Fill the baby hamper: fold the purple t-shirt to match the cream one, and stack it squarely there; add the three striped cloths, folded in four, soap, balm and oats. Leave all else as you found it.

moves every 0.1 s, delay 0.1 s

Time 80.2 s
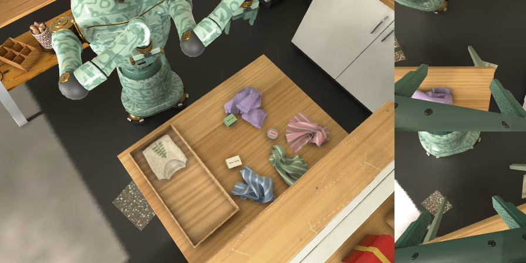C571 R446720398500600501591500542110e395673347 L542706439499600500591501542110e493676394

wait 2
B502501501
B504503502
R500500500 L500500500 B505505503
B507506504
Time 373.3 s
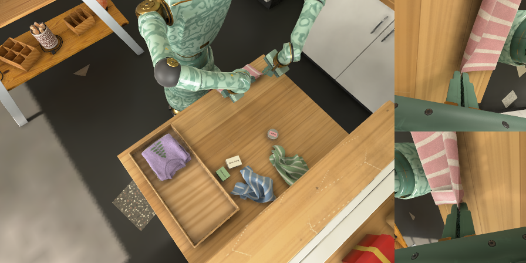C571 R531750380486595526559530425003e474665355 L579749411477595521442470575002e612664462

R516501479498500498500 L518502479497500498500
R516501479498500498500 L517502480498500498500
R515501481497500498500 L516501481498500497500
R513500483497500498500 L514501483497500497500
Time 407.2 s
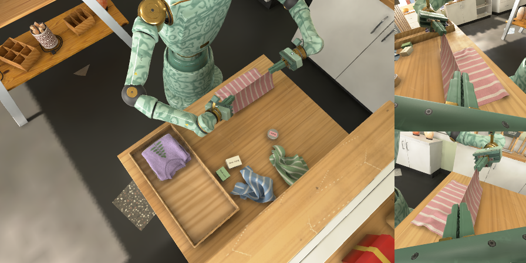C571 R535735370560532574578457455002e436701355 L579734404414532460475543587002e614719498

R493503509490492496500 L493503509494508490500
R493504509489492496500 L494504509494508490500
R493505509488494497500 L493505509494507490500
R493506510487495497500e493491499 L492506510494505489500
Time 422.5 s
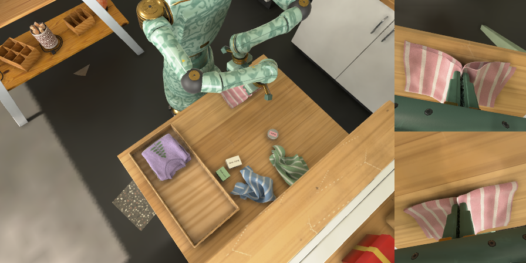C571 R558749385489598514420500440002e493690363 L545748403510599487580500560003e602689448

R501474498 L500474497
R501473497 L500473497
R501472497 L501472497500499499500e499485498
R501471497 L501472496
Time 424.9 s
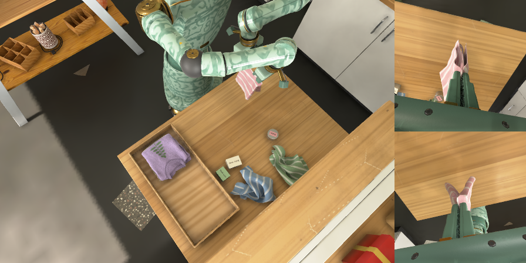C571 R561714378489598515420500440002e494666364 L548713396511599487580499560003e599664447

hold
hold
hold
hold
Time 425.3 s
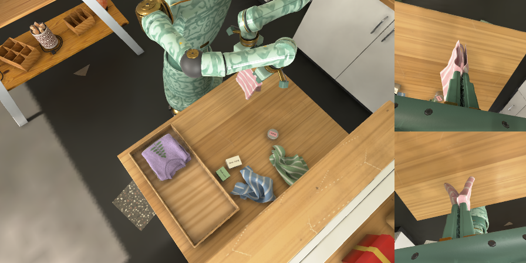C571 R561714378489598515420500440002e494666364 L548713396511599487580499560003e599664447

hold
hold
B501498500
B502492501
B504483503
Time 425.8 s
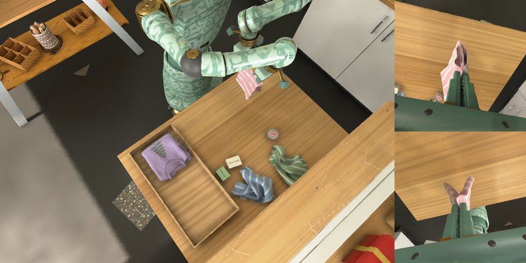C571 R561714378489598514420500440002e494666364 L547713395511599487580499560003e599664447

B507474504
B509466505
B511459507
B513452508
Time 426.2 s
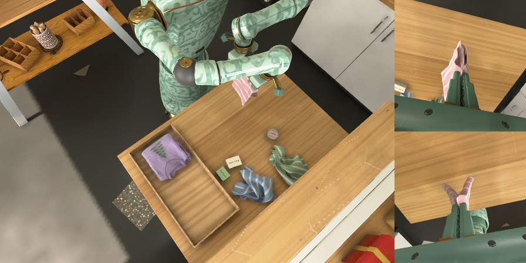C571 R554714369489598514421500439002e489666356 L541713386511599487579499561003e593664439

B515445509
B516440510
B517437510
B518433510
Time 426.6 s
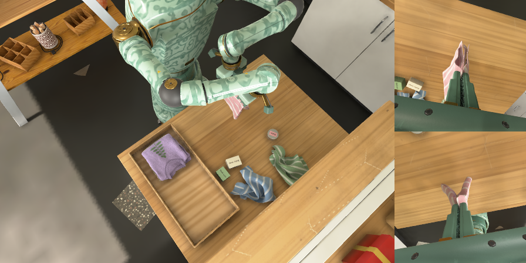C571 R543714351488598514422500437002e479666337 L529713368511599487577499563003e581664424

B518432511
B518431511
B518432511
B518435511
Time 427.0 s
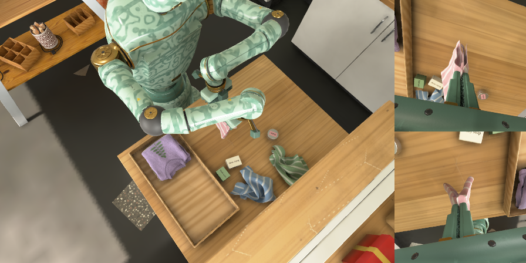C571 R529714329488598514424500435002e466666313 L515713345512599488575499566003e565664403

B517439510
B516442509
B514448508
B512454507
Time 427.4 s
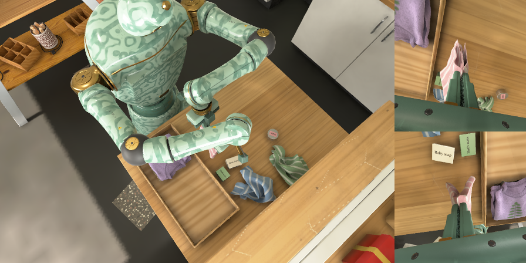C571 R518714308488598514426500432002e455666291 L503713325512599488573499568003e551664383

B510461506
B508470505
B506479503
B503488502
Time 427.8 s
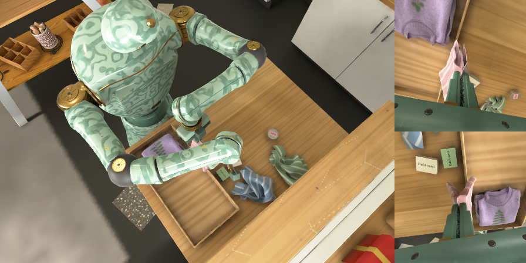C571 R511714296488598513428500431002e447666274 L496713312513599488572499569003e541664369

hold
hold
hold
hold
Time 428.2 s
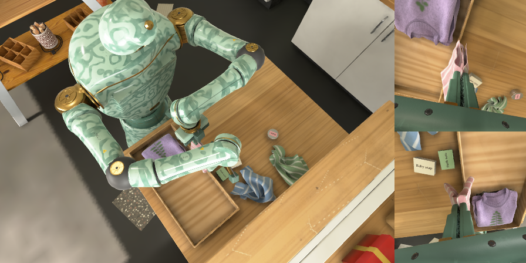C571 R511714295487598513428500431002e447666273 L496713311512599488572499569003e541664368

hold
hold
hold
hold
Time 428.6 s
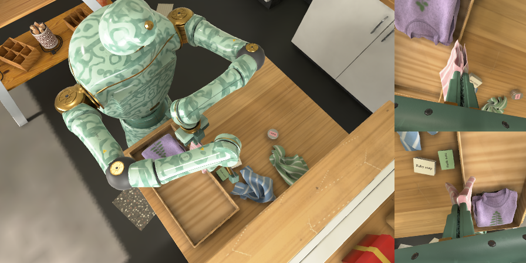C571 R511714295487598513428500431002e447666274 L496713311512599488572499569003e541664368

hold
hold
hold
hold
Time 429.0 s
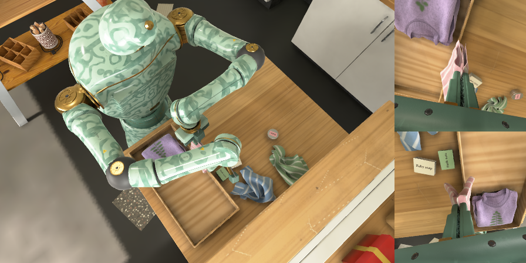C571 R511714295487598513428500431002e447666274 L496713311512599488572499569003e541664368

hold
hold
hold
hold
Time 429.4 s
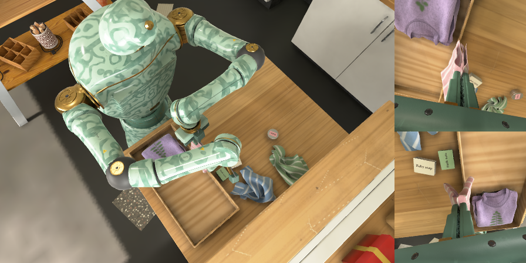C571 R511714295487598513428500431002e447666274 L496713311512599488572499569003e541664368

hold
hold
hold
R495499489498501502500 L495499489498501502500
